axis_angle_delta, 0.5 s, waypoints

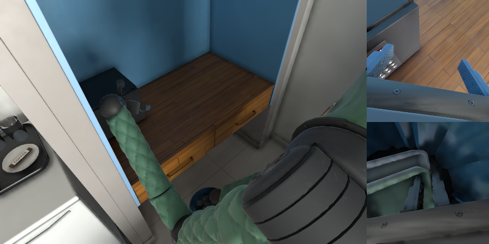R 477 67 109, 21 34 -92, 95 -30 11, 16. L 794 169 874, 50 -57 -65, -80 -59 -10, 110. Camera 69 431 1519, 56 -39 -73, -63 -77 -7

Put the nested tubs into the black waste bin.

right position: 0.0 0.4 2.1; rotation: -0.25 -0.90 0.35 1.0; gripper: 0.0
left position: 0.0 0.0 0.1; rotation: 0.57 -0.80 0.17 0.1
